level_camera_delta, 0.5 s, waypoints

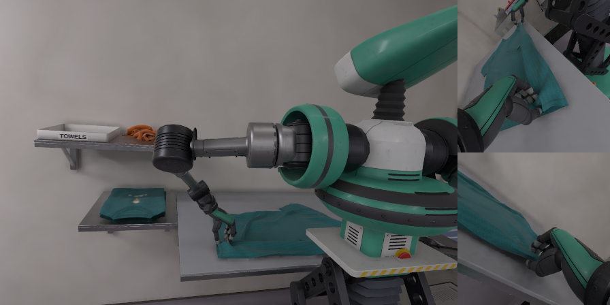R 617 508 923, -13 83 54, -18 -55 82, 14, tips 15 32 124, 21 61 125, 4 62 125, -12 61 121, -28 63 109. L 22 504 860, -1 100 1, -97 -1 -25, 18, tips 15 -30 125, 21 -63 126, 4 -63 125, -13 -63 121, -28 -65 109. Base. Camera 1354, 2 19 98, 100 -9 0

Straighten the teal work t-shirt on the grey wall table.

R538492509500500500512t500493500i500506500m500506500r500507500l500507500 L493442506500500500526t500513500i500487500m500488500r500486500l501487500 B500500500
